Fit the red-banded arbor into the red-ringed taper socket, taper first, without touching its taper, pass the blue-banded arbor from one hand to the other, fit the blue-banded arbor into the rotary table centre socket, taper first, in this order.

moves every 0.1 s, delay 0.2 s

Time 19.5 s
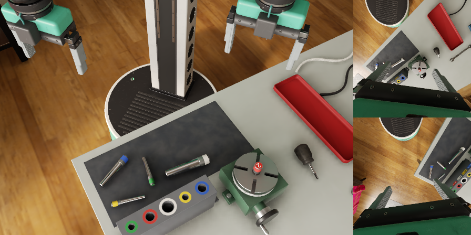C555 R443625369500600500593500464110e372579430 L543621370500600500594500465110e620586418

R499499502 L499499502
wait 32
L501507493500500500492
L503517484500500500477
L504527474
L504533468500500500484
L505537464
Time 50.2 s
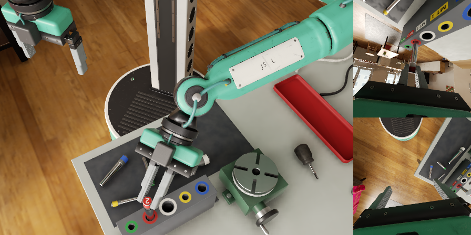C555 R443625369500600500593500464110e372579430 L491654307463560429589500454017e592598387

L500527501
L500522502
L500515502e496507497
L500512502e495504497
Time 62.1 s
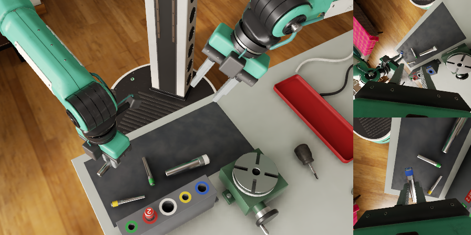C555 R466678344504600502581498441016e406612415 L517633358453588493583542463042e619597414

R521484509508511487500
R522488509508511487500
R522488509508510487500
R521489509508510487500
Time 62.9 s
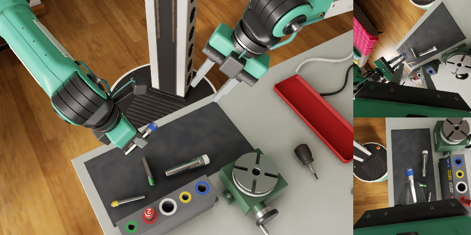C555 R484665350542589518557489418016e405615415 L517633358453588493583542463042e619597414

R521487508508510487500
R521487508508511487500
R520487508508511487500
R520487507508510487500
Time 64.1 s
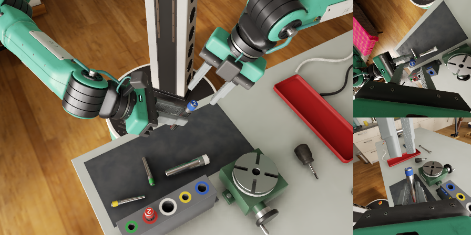C555 R507652357585551514517500401016e399631419 L516636358453588493583542463042e619597413

R500498502500500500500
L500499502
hold
R499499501
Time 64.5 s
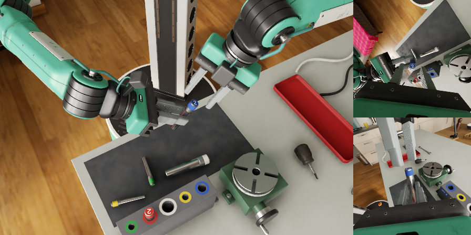C555 R507652357586550514516500401016e399632419 L514638358453588493583542463042e618597412

hold
hold
hold
hold
hold
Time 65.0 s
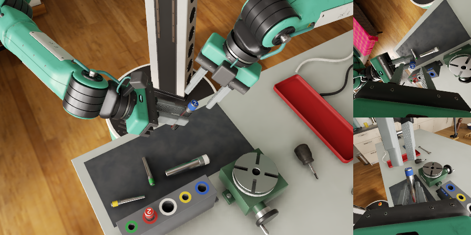C555 R507652357585550514516500401016e399632419 L514638358453588493583542463042e618597413

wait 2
L496507500500500500494
L493514499500500500490e494497493
L491517499e493495492
L491514500e495499493
L494509501e497502495
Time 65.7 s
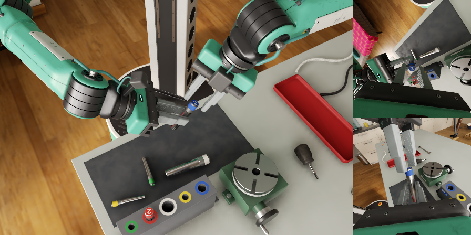C555 R507652357585550514516500401016e399632419 L513642357453588493583542463032e617596411

Le498501497
hold
L500498502499500500468
hold
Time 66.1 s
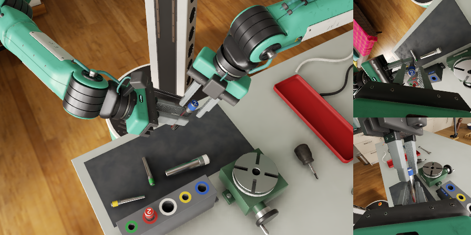C555 R507652357585550514516500401016e399632419 L511646357453588493583542463032e616596410

L499499501500500500500
L499499501
hold
hold
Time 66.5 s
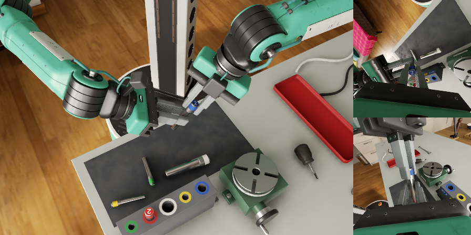C555 R507652356585550514516500401016e399632419 L511646357453588493583542463017e616596410

hold
hold
hold
L499499501
hold
hold
R500498502500500500524
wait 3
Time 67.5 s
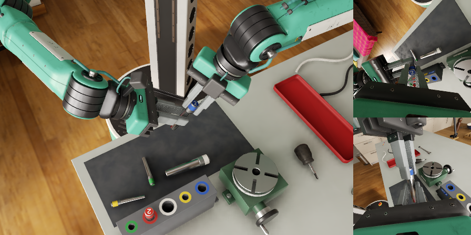C555 R508652357585550514516500401033e399632419 L511646357453588493583542463017e616596410

R498499502
R493496501
R486492500
R476485498 L506498498500500497500
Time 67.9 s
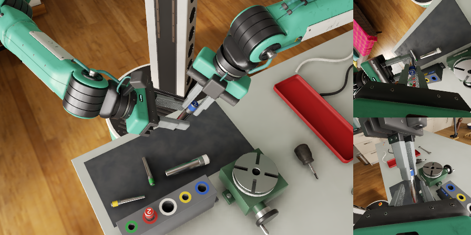C555 R507652357585550514516500401040e398632419 L511646357453588493583541463017e616596410

R468481497 L515500493501500493500
R465479496 L525501487501500489500
R466480496 L533502482502500486500
R472483497 L539502479502500483500e493492493
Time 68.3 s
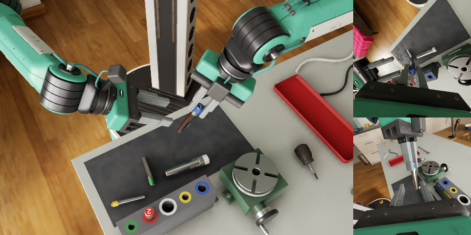C555 R497646355585550514516500401040e393630420 L515646354459591494586536463017e616596409

R480487499 L542502478502500482500e492491492
R489492500 L542502479502500482500e492491492
L541502479502500483500
L536506481502500486500
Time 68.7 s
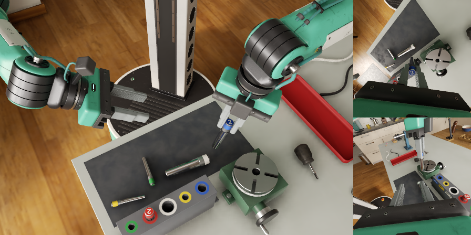C555 R486640353586550514516500401040e387626421 L532648345481598497592517464017e614594407

L530511484501500489500
L522514489
L515514493500500497500
L509509497
